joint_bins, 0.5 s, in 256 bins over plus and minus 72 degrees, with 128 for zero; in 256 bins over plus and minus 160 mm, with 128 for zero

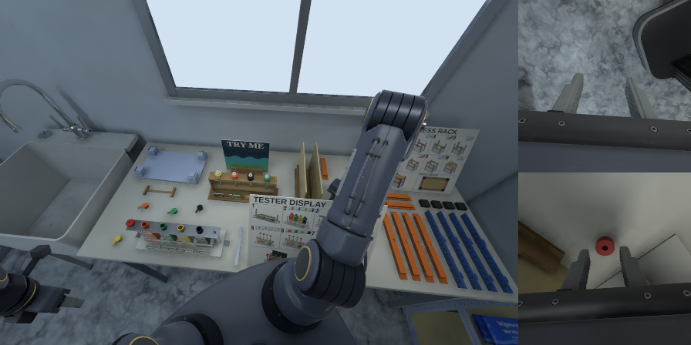R joints 37 37 -26 105 13 32 4, 270 -492 47, -4 13 -99, -94 -34 0, 37. L joints 21 10 -16 122 -21 39 -51, 298 401 183, 0 0 -100, -50 -86 0, 52. Torso joints 593. Base. Head -25 52. Camera 40 -32 799, 56 -26 -79, -42 -91 0

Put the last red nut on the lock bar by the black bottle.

132 135 132 127 131 122 126 86 128 128 128 128 128 128 128 122 128 128 128 128 128 128
